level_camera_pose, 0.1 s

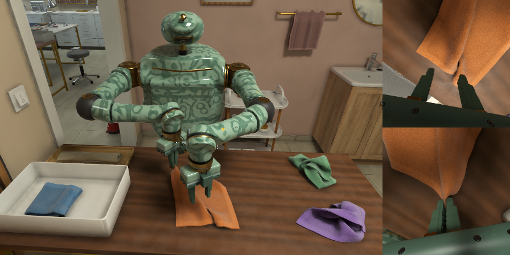R -70 606 751, 0 100 0, -68 0 -73, 4. L 26 580 556, 1 100 0, 89 -1 46, 44. Base. Camera 686, 0 51 86, 100 0 0
R483652438500600500432500427004 L507645389501600500589499546044 B500500500

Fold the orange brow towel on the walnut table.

R483652438500600500431500427001 L506646389501600500590500543044
